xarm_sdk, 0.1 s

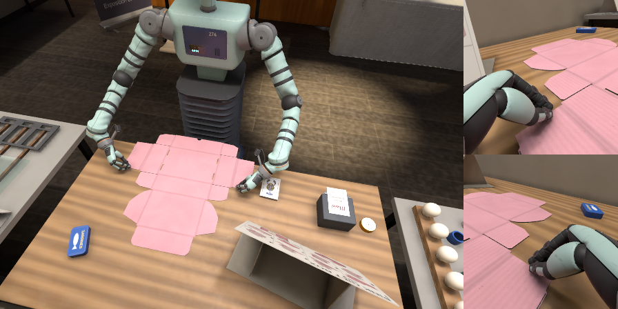R 526 -257 797, -7 64 -77, 97 21 8, 0, tips 12 35 104, 18 41 105, 4 41 104. L 525 244 797, -7 -64 -77, -98 20 -8, 0, tips 12 -34 104, 18 -41 105, 4 -41 105. Base. Camera 1068 286 1689, -62 -9 -78, -19 98 4
right.set_servo_cartesian([526.3, -257.2, 796.5, 174.1, -39.5, 105.8])
right.set_gripper_position(0)
right.move_thumb(11.8, 35.0, 104.3)
right.move_index(18.4, 41.4, 105.3)
right.move_middle(3.5, 40.8, 104.5)
left.set_servo_cartesian([525.4, 244.0, 796.5, -174.4, -39.6, -105.2])
left.set_gripper_position(0)
left.move_thumb(11.9, -34.2, 104.3)
left.move_index(18.2, -41.5, 105.2)
left.move_middle(3.7, -40.8, 104.6)
base.move(0.0, 0.0, 0.0)

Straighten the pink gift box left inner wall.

right.set_servo_cartesian([497.0, -256.7, 793.2, 174.6, -39.9, 105.8])
right.move_thumb(12.1, 38.6, 103.2)
right.move_index(17.8, 38.4, 104.4)
right.move_middle(3.2, 40.1, 104.4)
left.set_servo_cartesian([498.0, 242.3, 793.1, -174.9, -39.8, -105.1])
left.set_gripper_position(6)
left.move_thumb(12.2, -37.7, 103.3)
left.move_index(17.2, -37.5, 103.3)
left.move_middle(3.7, -40.7, 104.8)
